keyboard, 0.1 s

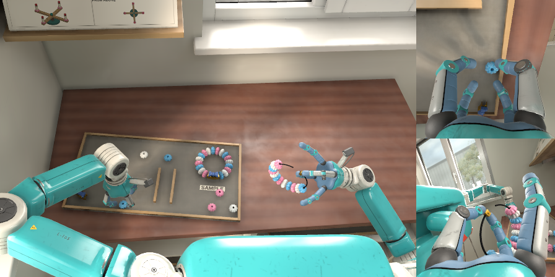R 285 855 490, -89 -42 -18, -46 81 37, 6, tips 0 -9 123, 76 0 122, 0 10 123, -76 0 122. L -214 1037 501, 0 100 1, 66 1 -75, 44, tips 0 29 123, 29 0 123, 0 -29 123, -28 0 123. Base. Camera 1080, 3 82 57, 100 -4 0

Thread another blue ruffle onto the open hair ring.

R> x6 L> f6
